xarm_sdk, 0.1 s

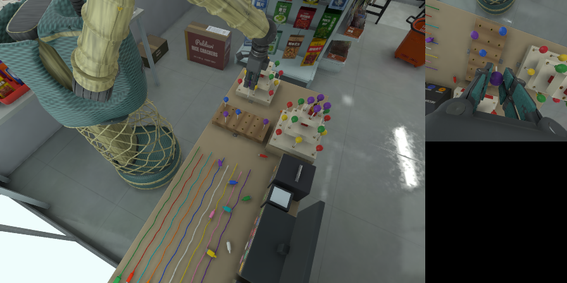R 701 -178 1067, -2 0 -100, 52 85 -1, 24. Base. Camera 456 -845 1704, 6 51 -86, 100 -9 2
arm.set_servo_cartesian([701.2, -178.0, 1066.7, -179.6, -0.9, 148.5])
arm.set_gripper_position(181)
base.move(0.0, 0.0, 0.0)

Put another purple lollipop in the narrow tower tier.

arm.set_servo_cartesian([733.4, -139.8, 1081.4, -179.9, -1.3, 148.5])
arm.set_gripper_position(146)
base.move(-0.1, 0.0, 0.0)
